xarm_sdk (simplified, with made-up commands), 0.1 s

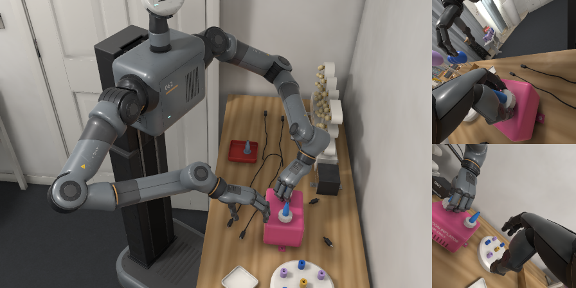R 480 -141 230, 33 7 -94, 82 48 32, 75, tips 16 1 123, 28 92 124, 6 92 125, -17 92 121. L 491 92 128, 0 1 -100, 22 97 1, 36, tips 17 -21 123, 26 -74 124, 6 -72 123, -14 -68 121. Base. Camera 891 -935 1284, -42 62 -66, 83 56 0
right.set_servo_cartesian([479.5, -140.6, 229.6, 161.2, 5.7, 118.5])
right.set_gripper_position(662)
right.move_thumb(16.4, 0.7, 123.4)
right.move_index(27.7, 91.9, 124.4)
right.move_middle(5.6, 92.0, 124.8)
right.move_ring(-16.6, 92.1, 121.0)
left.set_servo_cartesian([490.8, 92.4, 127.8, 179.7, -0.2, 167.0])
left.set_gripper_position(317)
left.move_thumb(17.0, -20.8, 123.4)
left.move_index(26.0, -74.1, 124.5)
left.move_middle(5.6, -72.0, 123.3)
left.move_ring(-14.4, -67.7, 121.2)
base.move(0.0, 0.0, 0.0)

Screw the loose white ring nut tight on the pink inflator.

right.set_servo_cartesian([480.0, -140.0, 229.7, 161.2, 5.6, 118.5])
right.set_gripper_position(660)
right.move_thumb(16.5, 0.8, 123.4)
right.move_index(27.3, 92.1, 124.4)
right.move_middle(5.6, 92.2, 124.8)
right.move_ring(-16.3, 92.3, 121.0)
left.set_servo_cartesian([488.3, 90.6, 124.8, 180.1, -0.4, 140.0])
left.set_gripper_position(187)
left.move_thumb(21.6, -47.1, 116.4)
left.move_index(25.0, -57.5, 120.7)
left.move_middle(5.6, -65.8, 121.7)
left.move_ring(-14.8, -67.6, 121.2)
